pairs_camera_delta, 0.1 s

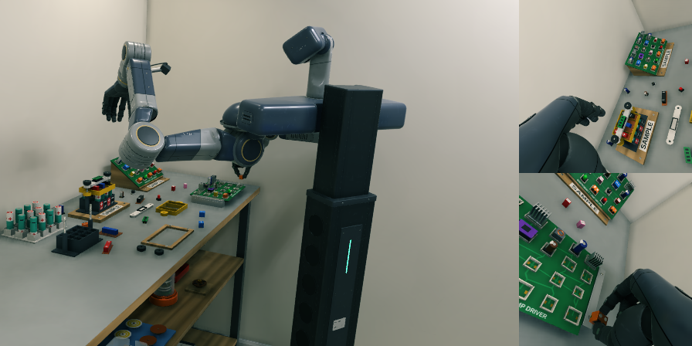R -69 6 2191, 0 90 43, -90 -19 38, 2, tips 15 35 124, 16 59 125, 7 44 67, -10 40 60, -21 40 54. L -403 -154 1666, -8 96 26, 56 26 -79, 96, tips 15 12 123, 21 -106 124, 4 -106 125, -13 -107 122, -28 -104 102. Base. Camera 650, 9 -96 -26

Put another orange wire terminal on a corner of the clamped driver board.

R: position x=-7 y=+7 z=-19 rotation rx=+0.3 ry=-8.3 rz=-2.0 grip=-1 thumb thumb_x=+1 thumb_y=+9 thumb_z=-3 index index_x=+1 index_y=-9 index_z=-3 middle middle_x=+0 middle_y=+0 middle_z=-3 ring ring_x=+0 ring_y=+1 ring_z=-3 little little_x=+0 little_y=+1 little_z=-2 | L: position x=+0 y=+0 z=+0 | base forward=+0 left=+0 turn_left=+0.0
